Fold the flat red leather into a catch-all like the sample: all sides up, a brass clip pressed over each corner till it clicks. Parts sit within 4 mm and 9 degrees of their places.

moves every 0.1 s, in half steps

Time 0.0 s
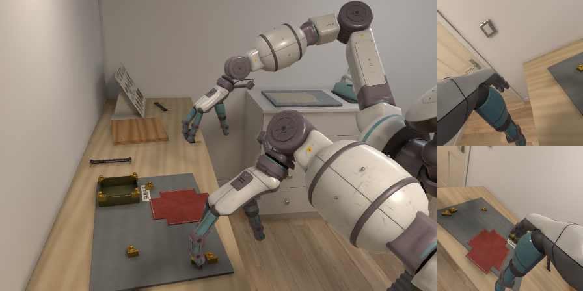C523 R495625558500600500410501456119t521486652i530630654m506630655e620530597 L510623405500600500590500544119t522514652i530370654m506370654e604599330

hold
Li499500500m500502500
Li497500500m500524498
Li494500500m500553482
Li493500499m502568454
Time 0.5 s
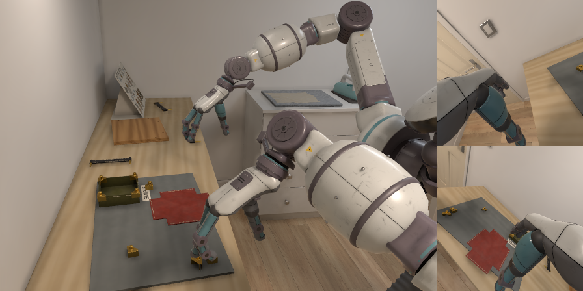C523 R495625558501600500410501456119t521486652i530630654m506630655e620530597 L510623405500600500590500544104t522514652i526371653m506408646e604599330

Lm503551448
Lm502524461
hold
Lm500502492
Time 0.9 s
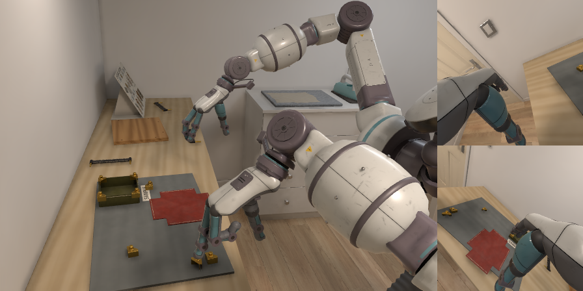C523 R495625558501600500410501456119t521486652i530630654m506630655e620530597 L510623405500600500590500544083t522514652i522374654m508446598e604599330

Lm500500494
Ri499500500m500498500
Ri497500500m500476498
Ri494500500m501446482
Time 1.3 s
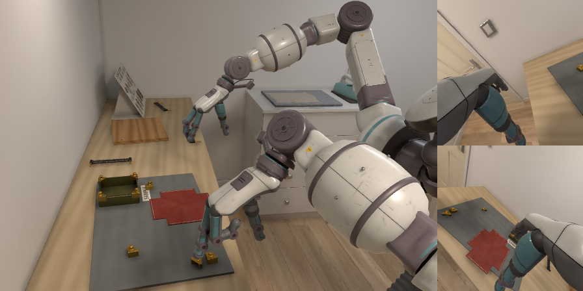C523 R495625558501600500410501456116t521486652i528629654m506617654e620530597 L510623405500600500590500544083t522514652i522374654m508446593e604599330

Ri493500499m502432454
Rm502449448
Rm502477461
hold
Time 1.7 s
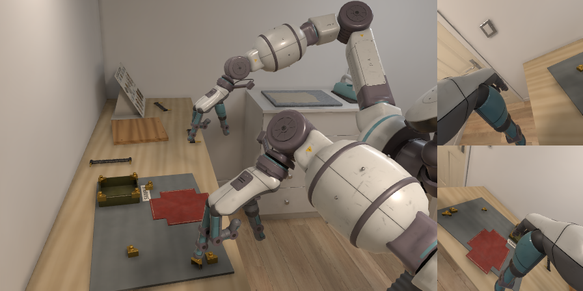C523 R495625558501600500410501456083t521486652i522626654m508555600e620530597 L510623405500600500590500544083t522514652i522374654m508446593e604599330

Rm501498492
Rm500500494
B500499500
B499497499
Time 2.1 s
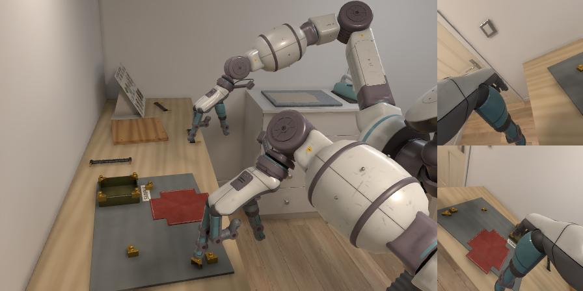C523 R495625559500600500410501456083t521486652i522625654m508555593e620530597 L510623406500600500590500544083t522514652i522374654m508446593e604599330

B498493498
B497489497
B496485496
B495482495
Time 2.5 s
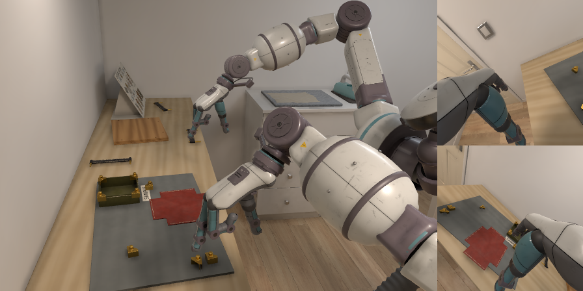C523 R495625565501600500410501456083t521486652i522625654m508555593e620530602 L508623412500600500590500543083t522514652i522374654m508446593e603599334

B494478493
B493475493
B492473492
B492470491
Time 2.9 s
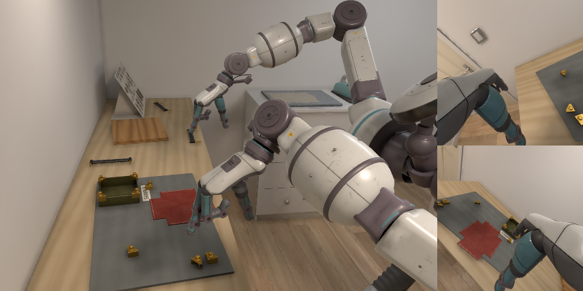C523 R495625577501600500409501458083t521486652i522625654m508555593e621530613 L505623424500600500591500541083t522514652i522374654m508446593e598599346

B491468490
B490465490
B489463490
B489461489
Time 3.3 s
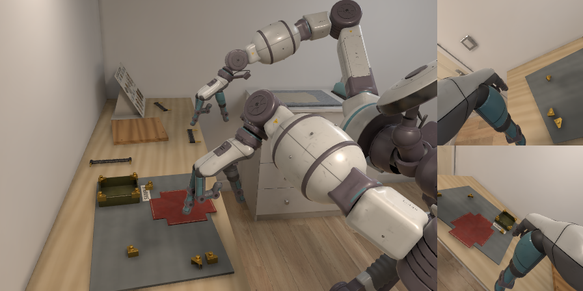C523 R495625599501600500408501461083t521486652i522625654m508555593e622530629 L501623446500600500592500538083t522514652i522374654m508446593e591599363

B489461488
B489460488
B488459488
B488458488
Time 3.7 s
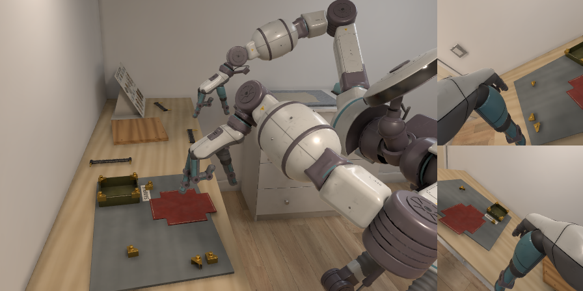C523 R496625620501600500407501464083t521486652i522625654m508555593e624530647 L497623466500600500593500536083t522514652i522374654m508446593e585599382

B488458488
B489459488
B489459488
B489460489
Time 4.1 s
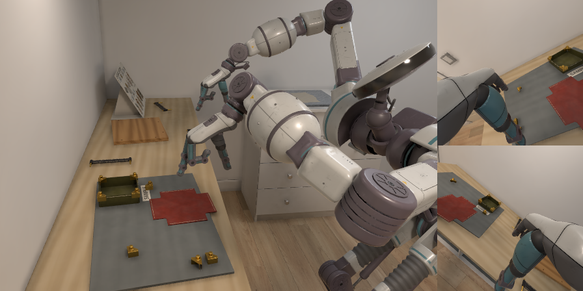C523 R498625646501600500405501467083t521486652i522625654m508555593e627530666 L493623493500600500595500532083t522514652i522374654m508446593e578599403

B489462489
B489464489
B490465490
B491467491
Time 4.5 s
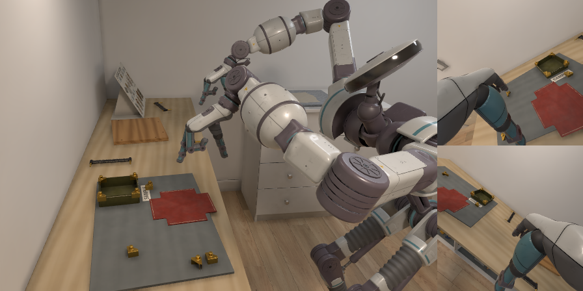C523 R501625666500600500405500470083t521486652i522625654m508555593e630530683 L491623513500600500596500529083t522514652i522374654m508446593e573599421

B492470492
B492473492
B493476493
B494479493
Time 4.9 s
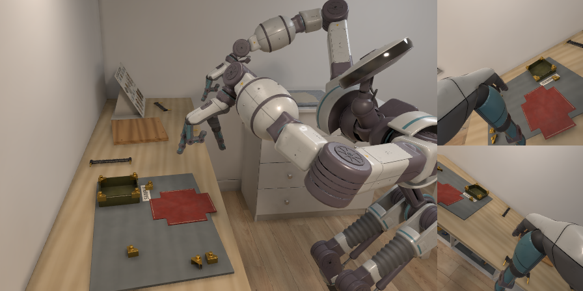C523 R502625680501600500404501472083t521486652i522625654m508555593e632530696 L490623527500600500596500527083t522514652i522374654m508446593e570599436

B495482495
B496486496
B497489497
B498493498
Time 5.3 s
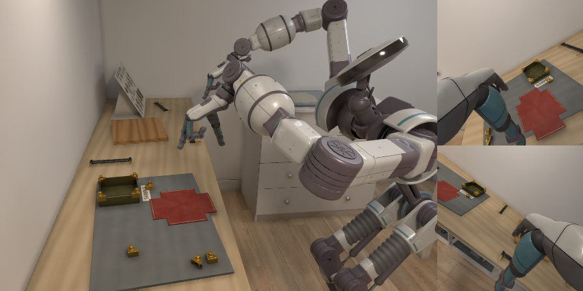C523 R504625689501600500404501473083t521486652i522625654m508555593e634530703 L489623536500600500597500526083t522514652i522374654m508446593e568599443

hold
hold
hold
hold
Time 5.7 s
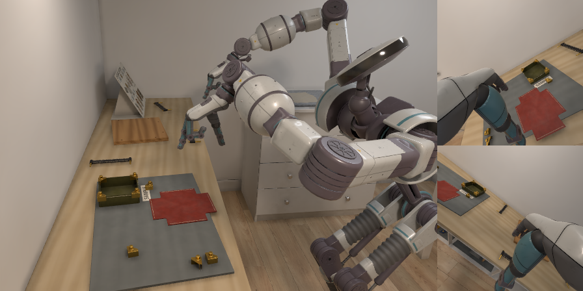C523 R504625689501600500404501473083t521486652i522625654m508555593e634530704 L489623536500600500597500526083t522514652i522374654m508446593e568599444

R498500499499500502500
R495502496497500503500
R492502491494498507500
R487502486489498509500e504520522
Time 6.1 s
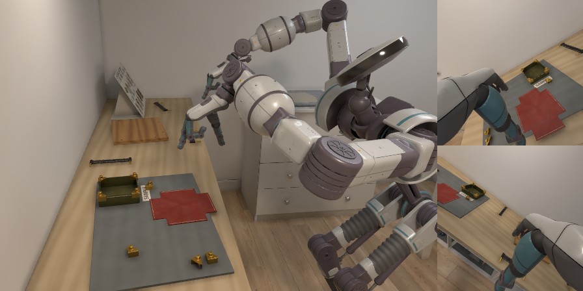C523 R503625688498600498404498473083t521486652i522625654m508555593e634531705 L489623536500600500597500526083t522514652i522374654m508446593e568599444

R482502482488498513500e505526524
R477502479485498516500e504532530
R474500474482498520500e506540537
R471496471479500521500
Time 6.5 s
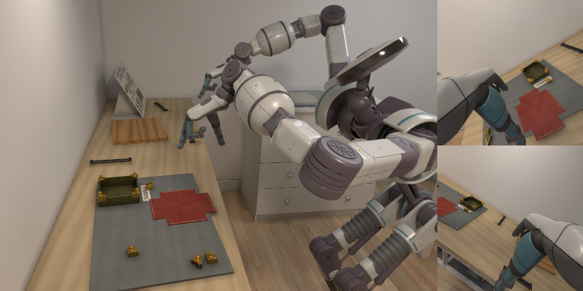C523 R497625682486598486405483473083t521486652i522625654m508555593e635537711 L489623536500600500597500526083t522514652i522374654m508446593e568599444

R468496468479502523500
R464494467476502524500e501562546
R462492466475502528500e499568548
R460488464475504528500
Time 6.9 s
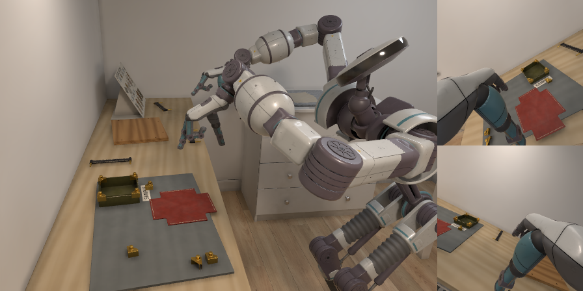C523 R489623675469590470410462479083t521486652i522625654m508555593e635549720 L489623536500600500597500526083t522514652i522374654m508446593e568599444

R459486463473508528500
R459486463471510527500
R457486463472512525500
R457486463474514524500e473588542
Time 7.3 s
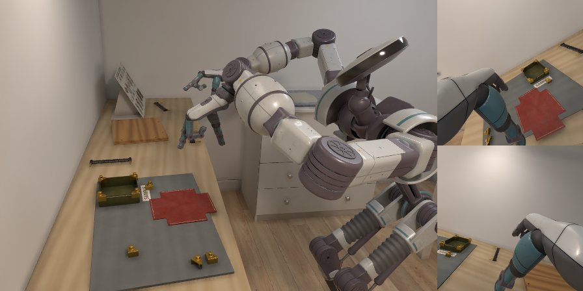C523 R481620667454578458416446492083t521486652i522625654m508555593e632565730 L489623536500600500597500526083t522514652i522374654m508446593e568599444

R459486461475516522500
R462490460474516518500e462598537
R463494456475516514500e452596530
R464500452477516508500e443594523
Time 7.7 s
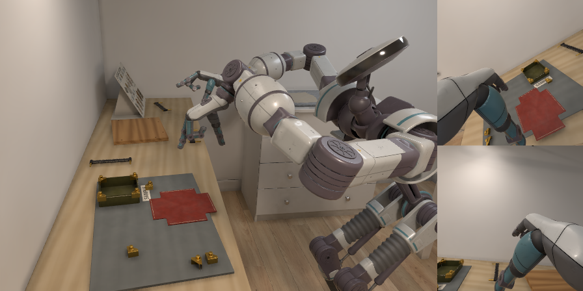C523 R472617658439562451424437514083t521486652i522625654m508555593e624583737 L489623536500600500597500526083t522514652i522374654m508446593e568599444

R467506449480516503500e441592518
R473508442484514499500e435588510
R476512437487514496500e430582505
R481518434490512491500e426574498
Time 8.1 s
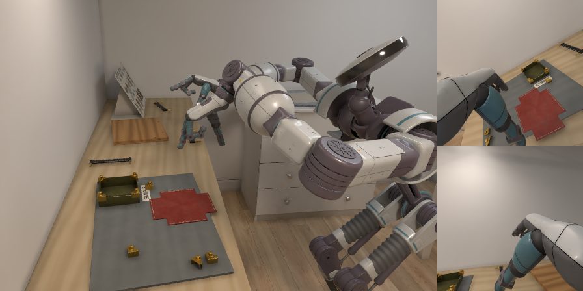C523 R466619645435558450425441529083t521486652i522625654m508555593e611601739 L489623536500600500597500526083t522514652i522374654m508446593e568599444

R483526435496512486500e421570492
R487534438503510482500e422560488
R490542441512508480500e422552482
R497548445519506476500e423546478
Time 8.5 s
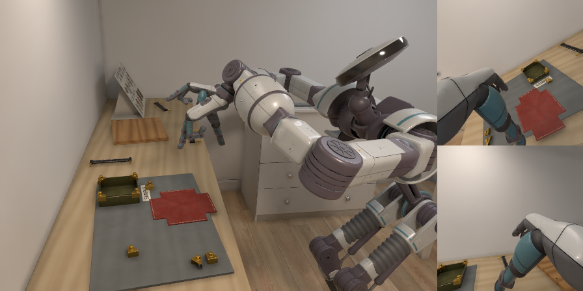C523 R465627633440568457420449532083t521486652i522625654m508555593e595614736 L489623536500600500597500526083t522514652i522374654m508446593e568599444

R503552447524504474500e422542476
R511552447527500472500e423532472
R517550447527494470500
R524544446529490471500
